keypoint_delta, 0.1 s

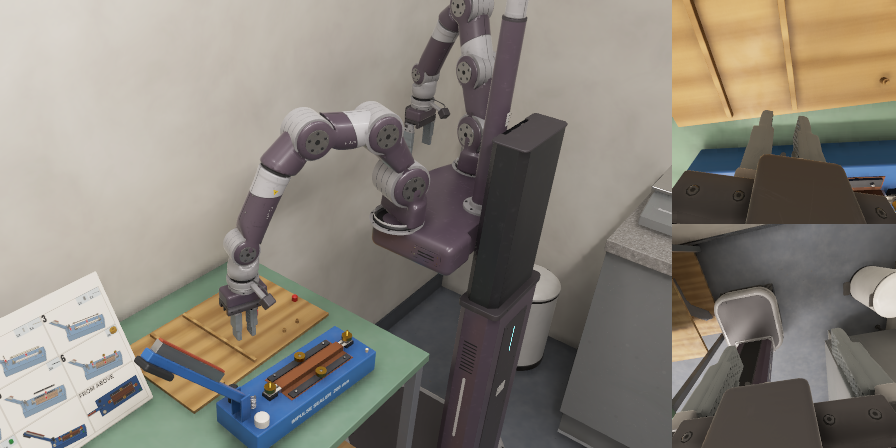R 286 874 1937, 0 100 0, 63 0 78, 94. L -157 1029 1234, 0 100 -1, 85 0 53, 24. Base. Camera 1127, 2 51 86, 100 -5 0

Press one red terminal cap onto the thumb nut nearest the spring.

R500500500500500500500501500 L502511553500500503500500503 B500500500
